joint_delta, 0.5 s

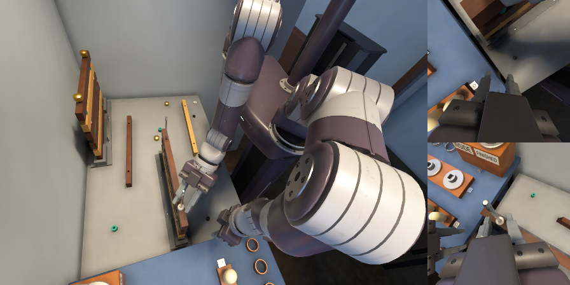R joints -61 53 22 97 25 -34 -5, 348 227 951, 51 43 -75, 65 -76 0, 34. L joints 47 57 20 127 -32 -27 -63, 246 312 890, 17 -18 -97, -71 -70 0, 35. Torso joints 857. Base. Camera 433 435 1522, -33 -55 -76, -93 30 19

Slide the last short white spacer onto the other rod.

R509422542606495473523500 L499500500500501500500500 B500500500
